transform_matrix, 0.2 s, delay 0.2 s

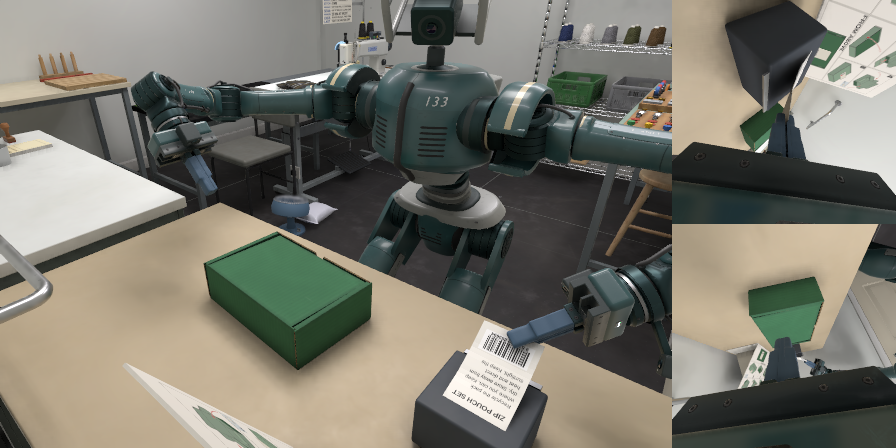R 514 -182 185, 1 67 -74, -100 2 1, 0. L 473 390 121, 62 -66 -43, 57 0 82, 0. Base. Camera 930 487 501, -67 -58 -47, -65 76 -1
right matrix: -0.023 -1.000 0.007 0.514 -0.740 0.021 0.672 -0.182 -0.672 0.010 -0.741 0.185; gripper: 0.000
left matrix: 0.540 0.575 0.615 0.473 0.751 0.002 -0.660 0.390 -0.381 0.818 -0.431 0.121; gripper: 0.000
base: 0.000 0.000 0.000

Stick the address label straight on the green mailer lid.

right matrix: -0.023 -1.000 0.007 0.515 -0.740 0.021 0.672 -0.182 -0.672 0.010 -0.740 0.185
left matrix: 0.539 0.576 0.614 0.477 0.750 0.002 -0.661 0.387 -0.382 0.817 -0.431 0.170
